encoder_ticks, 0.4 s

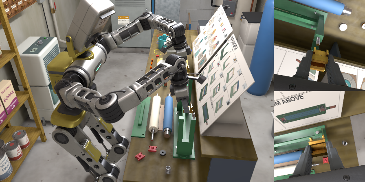R joints 104 36 -82 80 88 -97 -140, 552 -191 285, 26 2 -97, 8 -100 0, 29. L joints 116 30 -98 85 -80 90 -118, 522 136 283, 23 3 -97, -14 99 0, 29. Torso joints 357. Base. Camera 551 -1046 949, -19 80 -57, 98 21 -3
3230,2453,1120,2958,3055,949,454,29,3365,2385,929,3010,1135,3075,703,29,357,0,0,2048

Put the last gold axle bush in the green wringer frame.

3228,2455,1121,2962,3052,951,454,25,3359,2372,934,3001,1124,3062,671,25,357,0,0,2048
